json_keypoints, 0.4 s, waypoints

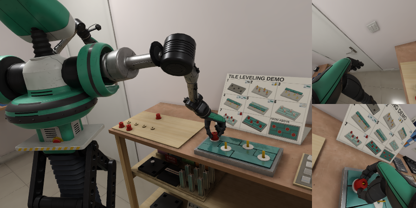R 222 -601 910, -1 0 -100, 53 -85 0, 27, tips 15 25 124, 24 68 125, 6 67 125, -10 40 66, -21 39 60. L 547 61 1295, 0 0 -100, -100 0 0, 96, tips 15 12 123, 21 -106 124, 4 -106 125, -13 -107 122, -28 -104 102. Base. Camera -705 -555 1412, 92 21 -33, 18 -97 -13
{"right": {"points": [222.6, -600.6, 1030.4, 209.1, -580.9, 910.4, 234.3, -620.8, 910.3], "thumb": [14.7, 25.5, 124.1], "index": [23.6, 68.1, 125.2], "middle": [6.3, 67.4, 125.0], "ring": [-9.6, 40.4, 65.7], "little": [-21.2, 39.3, 59.6]}, "left": {"points": [547.5, 60.7, 1414.8, 489.4, 60.7, 1294.9, 605.4, 60.6, 1294.8], "thumb": [15.1, 12.0, 123.1], "index": [21.1, -105.7, 124.2], "middle": [4.0, -106.2, 125.3], "ring": [-12.5, -106.9, 121.5], "little": [-28.1, -104.4, 102.2]}, "base": [0.0, 0.0, 0.000]}

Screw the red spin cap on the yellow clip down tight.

{"right": {"points": [222.0, -600.3, 1027.9, 214.2, -588.7, 907.9, 228.8, -612.3, 907.9], "thumb": [15.8, 31.7, 123.3], "index": [23.6, 64.1, 125.2], "middle": [6.3, 62.5, 125.0], "ring": [-9.6, 40.3, 65.3], "little": [-20.7, 38.7, 58.9]}, "left": {"points": [548.2, 60.5, 1414.7, 490.1, 60.5, 1294.8, 606.1, 60.4, 1294.7]}, "base": [0.2, 0.1, 0.000]}
